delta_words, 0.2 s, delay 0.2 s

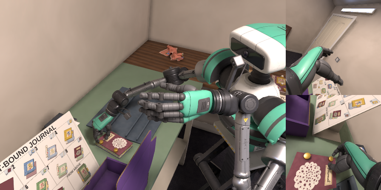R -140 928 983, 0 100 1, -84 1 -54, 15, tips 15 26 124, 15 68 125, 6 44 70, -10 40 61, -22 40 57. L 51 369 564, -89 11 44, 45 22 86, 96, tips 15 12 123, 21 -106 124, 4 -106 125, -13 -107 122, -28 -104 102. Base. Camera 979, 3 56 83, 100 -6 0

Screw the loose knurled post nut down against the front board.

R left 4 up 2 tipnear 1 ccw 44 open 1t500500500i500499500m500500503r500500503l501500502 L near 1 B500500500
